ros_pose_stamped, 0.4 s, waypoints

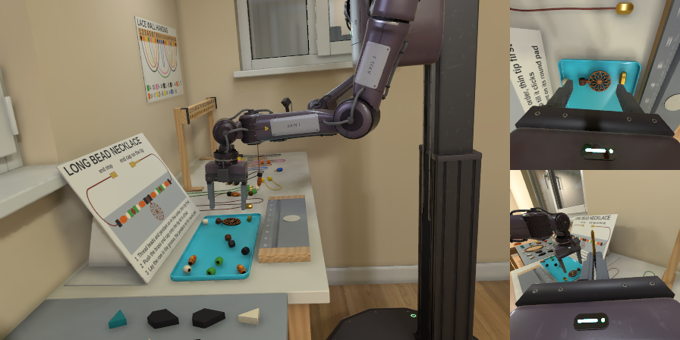R 432 -175 216, 71 71 1, 71 -71 -1, 4. L 510 85 57, 6 2 -100, -100 7 -6, 79. Base. Camera 305 1141 417, 11 -96 -24, -99 -9 -8
right_pose: {position: {x: 0.4316, y: -0.1750, z: 0.2161}, orientation: {x: -0.653, y: -0.266, z: -0.654, w: 0.274}}
right_gripper: {position: 0.0037}
left_pose: {position: {x: 0.5103, y: 0.0847, z: 0.0570}, orientation: {x: -0.682, y: 0.730, z: -0.014, w: 0.030}}
left_gripper: {position: 0.0795}
base: {forward: 0.0000, left: 0.0000, turn_left: 0.000}

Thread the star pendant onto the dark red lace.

right_pose: {position: {x: 0.4314, y: -0.1749, z: 0.2164}, orientation: {x: -0.656, y: -0.267, z: -0.651, w: 0.274}}
right_gripper: {position: 0.0000}
left_pose: {position: {x: 0.5135, y: 0.0930, z: 0.0510}, orientation: {x: -0.704, y: 0.710, z: -0.003, w: -0.001}}
base: {forward: 0.0006, left: -0.0004, turn_left: 0.000}
